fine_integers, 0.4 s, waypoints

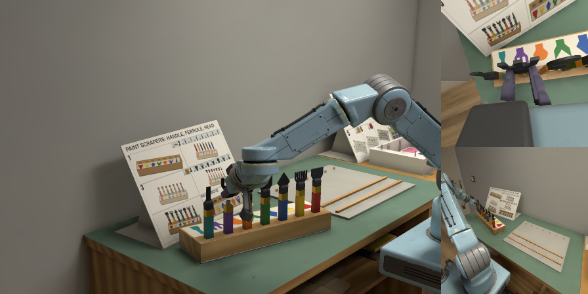R 459 520 1020, 74 -21 -64, -27 -96 0, 21. Base. Camera -519 1579 1526, 66 -70 -26, -73 -69 0
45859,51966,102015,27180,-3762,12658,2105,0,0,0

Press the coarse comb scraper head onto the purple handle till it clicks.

45759,51997,100719,27238,-3593,12651,18,7,16,0
